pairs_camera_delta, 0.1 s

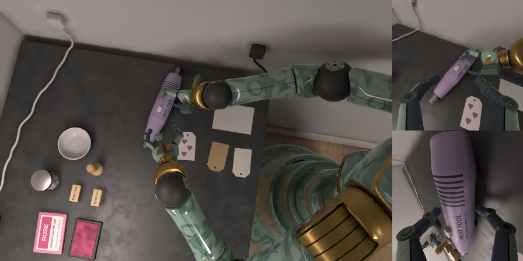R -71 -80 949, -70 0 72, 65 42 63, 42, tips 0 -26 96, 0 26 97. L -78 -3 829, -18 -68 71, 97 -22 4, 44, tips 0 28 96, 0 -27 97. Camera 954, -1 -19 -98

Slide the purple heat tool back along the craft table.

R: position x=+8 y=+4 z=-13 grip=+23 thumb thumb_x=+0 thumb_y=-11 thumb_z=+1 index index_x=+0 index_y=+11 index_z=+0 | L: position x=+0 y=+0 z=+0 grip=+1 thumb thumb_x=+0 thumb_y=+0 thumb_z=+0 index index_x=+0 index_y=+0 index_z=+0
